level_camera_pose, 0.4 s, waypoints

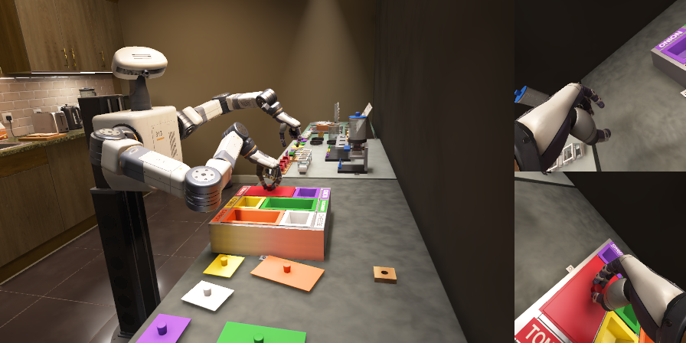R 22 381 1142, 2 100 -1, 100 -2 0, 12, tips 15 30 124, 24 57 125, 6 57 125, -10 43 56, -22 42 51. L 131 289 1416, 0 100 0, -96 0 26, 29, tips 11 -14 124, 21 -72 125, 6 -44 74, -9 -40 66, -22 -39 60. Base. Camera 1282, -2 27 96, 100 6 0
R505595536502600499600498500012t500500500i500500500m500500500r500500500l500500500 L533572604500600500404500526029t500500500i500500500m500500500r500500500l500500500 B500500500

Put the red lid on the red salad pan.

R505595536502600499600498500019t500495500i500504500m500504500r500499500 Li500499500
